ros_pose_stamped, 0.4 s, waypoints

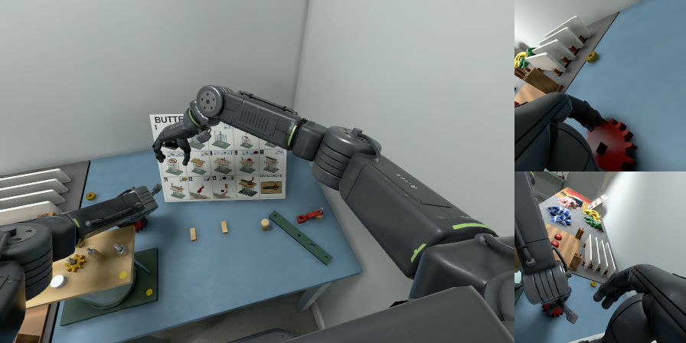R 580 88 263, -15 23 -96, 36 92 16, 46, tips 13 10 104, 20 68 105, 5 69 105, -9 34 55, -18 33 50. L 577 277 13, 0 1 -100, -46 -89 -1, 56, tips 13 -6 105, 20 -74 106, 5 -76 105, -8 -34 50, -18 -33 45. Base. Camera 129 -18 738, 60 -15 -79, -25 -97 0
right_pose: {position: {x: 0.5802, y: 0.0882, z: 0.2634}, orientation: {x: -0.177, y: -0.974, z: -0.100, w: 0.096}}
right_gripper: {position: 0.0456}
right_thumb: {thumb_x: 0.0127, thumb_y: 0.0103, thumb_z: 0.1044}
right_index: {index_x: 0.0199, index_y: 0.0684, index_z: 0.1054}
right_middle: {middle_x: 0.0052, middle_y: 0.0686, middle_z: 0.1051}
right_ring: {ring_x: -0.0085, ring_y: 0.0338, ring_z: 0.0554}
right_little: {little_x: -0.0182, little_y: 0.0333, little_z: 0.0498}
left_pose: {position: {x: 0.5769, y: 0.2767, z: 0.0128}, orientation: {x: -0.972, y: 0.234, z: 0.000, w: 0.003}}
left_gripper: {position: 0.0563}
left_thumb: {thumb_x: 0.0128, thumb_y: -0.0061, thumb_z: 0.1045}
left_index: {index_x: 0.0196, index_y: -0.0744, index_z: 0.1056}
left_middle: {middle_x: 0.0052, middle_y: -0.0756, middle_z: 0.1054}
left_ring: {ring_x: -0.0084, ring_y: -0.0336, ring_z: 0.0503}
left_little: {little_x: -0.0177, little_y: -0.0329, little_z: 0.0454}
base: {forward: 0.0000, left: 0.0000, turn_left: 0.000}

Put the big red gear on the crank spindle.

right_pose: {position: {x: 0.5803, y: 0.0883, z: 0.2634}, orientation: {x: -0.177, y: -0.974, z: -0.100, w: 0.096}}
right_gripper: {position: 0.0454}
right_thumb: {thumb_x: 0.0126, thumb_y: 0.0106, thumb_z: 0.1044}
right_index: {index_x: 0.0198, index_y: 0.0689, index_z: 0.1053}
right_ring: {ring_x: -0.0085, ring_y: 0.0339, ring_z: 0.0548}
right_little: {little_x: -0.0179, little_y: 0.0334, little_z: 0.0493}
left_pose: {position: {x: 0.5770, y: 0.2773, z: 0.0332}, orientation: {x: -0.972, y: 0.234, z: 0.000, w: 0.003}}
left_gripper: {position: 0.0411}
left_thumb: {thumb_x: 0.0127, thumb_y: -0.0182, thumb_z: 0.1045}
left_index: {index_x: 0.0196, index_y: -0.0681, index_z: 0.1057}
left_middle: {middle_x: 0.0050, middle_y: -0.0692, middle_z: 0.1052}
left_ring: {ring_x: -0.0084, ring_y: -0.0346, ring_z: 0.0483}
left_little: {little_x: -0.0177, little_y: -0.0339, little_z: 0.0434}
base: {forward: -0.0001, left: -0.0001, turn_left: 0.000}
